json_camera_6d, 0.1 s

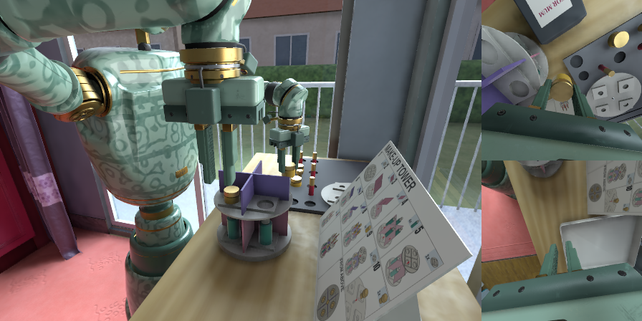R -28 18 336, 3 93 37, 97 7 -24, 17. L 144 18 768, 4 93 36, 87 -21 44, 39. Base. Camera 469, -4 -93 -37
{"right": {"position": [-0.028, 0.018, 0.336], "rotation": [0.253, -0.368, 0.895, 0.967, 0.069, -0.245], "gripper": 0.017}, "left": {"position": [0.144, 0.018, 0.768], "rotation": [-0.487, -0.300, 0.820, 0.872, -0.209, 0.442], "gripper": 0.039}, "base": [0.000, 0.000, 0.000]}

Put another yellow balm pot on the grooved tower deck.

{"right": {"position": [-0.028, 0.018, 0.336], "rotation": [0.253, -0.368, 0.895, 0.967, 0.068, -0.245], "gripper": 0.017}, "left": {"position": [0.125, 0.003, 0.725], "rotation": [-0.487, -0.301, 0.820, 0.873, -0.209, 0.442], "gripper": 0.036}, "base": [0.000, 0.000, 0.000]}
